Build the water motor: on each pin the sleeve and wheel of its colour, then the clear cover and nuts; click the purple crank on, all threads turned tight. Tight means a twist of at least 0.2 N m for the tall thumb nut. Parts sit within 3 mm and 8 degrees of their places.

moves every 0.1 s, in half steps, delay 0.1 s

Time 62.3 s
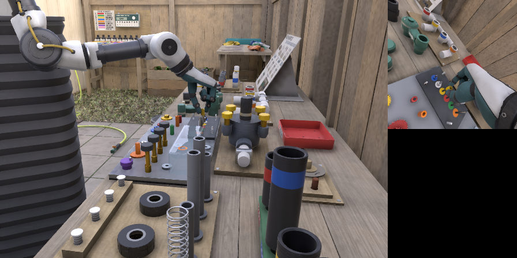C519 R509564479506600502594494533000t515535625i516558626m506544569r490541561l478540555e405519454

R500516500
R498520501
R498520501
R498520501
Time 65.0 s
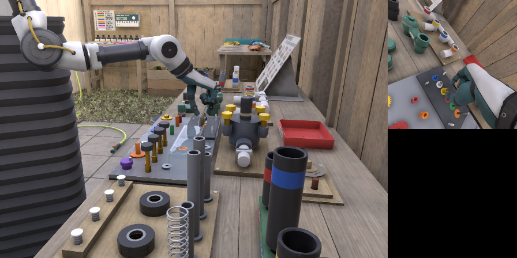C519 R509565480506600502594494533011t515528624i515566626m506544574r490540566l479539560e405519455

R444482533
R425500535
R422512536
R437522533
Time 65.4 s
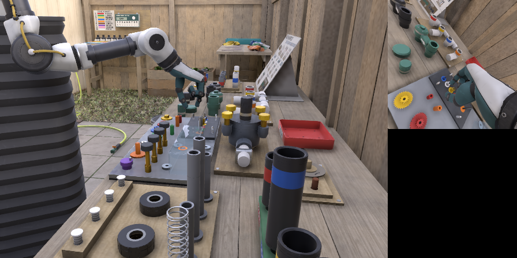C519 R498562486506600502594494533011t515528624i515566626m506544574r490540566l479539560e397522457

R459528523
R481524511
R491514505
hold
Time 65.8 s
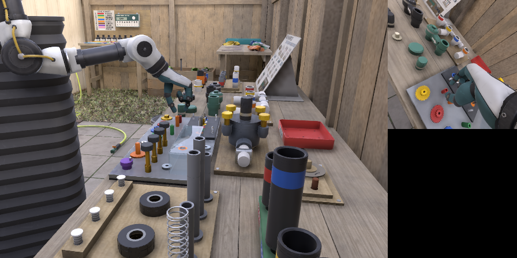C519 R491567489506600502594494533011t515528624i515566626m506544574r490540566l479539560e388524461

hold
hold
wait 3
R500504500
R500512500
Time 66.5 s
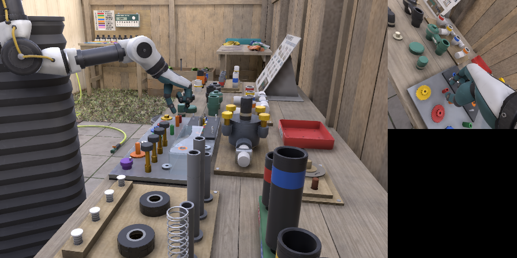C519 R491567490506600502594494533011t515528624i515566626m506544574r490540566l479539560e388524461

R500518500
R500518500
R498514501
R499510503
